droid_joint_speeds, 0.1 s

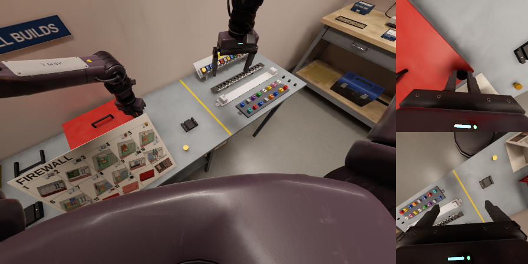R joints 135 27 -132 88 -74 39 142, 535 -202 341, 0 0 -100, 0 100 0, 110. L joints 103 30 -126 80 -62 16 -58, 554 211 114, 0 0 -100, -32 -95 0, 23. Torso joints 813. Base. Camera 119 -11 666, 48 -8 -87, -17 -99 0

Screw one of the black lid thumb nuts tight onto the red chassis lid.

[-0.02, 0.03, 0.00, 0.03, 0.03, -0.04, 0.03, 0.00, -0.04, 0.00, 0.00, -0.01, 0.02, -0.03, -2.13, 0.88, 0.018, 0.000, 0.000, 0.00]
